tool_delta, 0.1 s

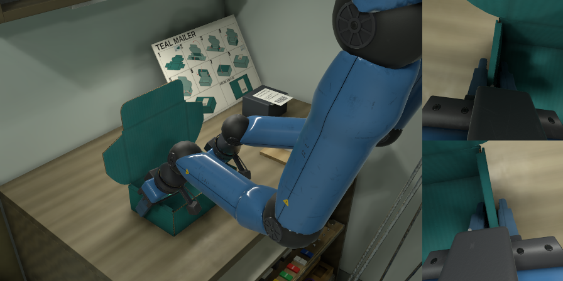R -8 751 1045, -29 85 44, 66 -15 73, 21. L -168 738 872, -49 83 26, 66 15 74, 19. Base. Camera 774, -1 53 85, 100 1 0

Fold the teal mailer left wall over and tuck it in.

R496500507498502500498 L500501503502499501494 B500500500
